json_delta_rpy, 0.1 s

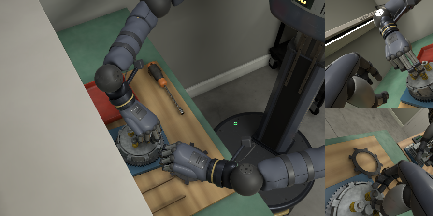R 556 -210 113, 0 0 -100, -5 100 0, 17, tips 15 31 124, 24 62 125, 6 62 125, -10 40 66, -21 39 60. L 612 -91 181, 15 -60 -79, -19 76 -62, 13, tips 15 -27 124, 15 -66 125, 7 -43 74, -10 -40 66, -21 -39 60. Base. Camera 999 203 1117, -44 -36 -82, -63 78 0

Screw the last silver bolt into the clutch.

{"right": {"position": {"x": -0.1, "y": 0.1, "z": -1.0}, "rotation": {"roll": 0.1, "pitch": 0.1, "yaw": 3.6}, "grip": 0.08}}
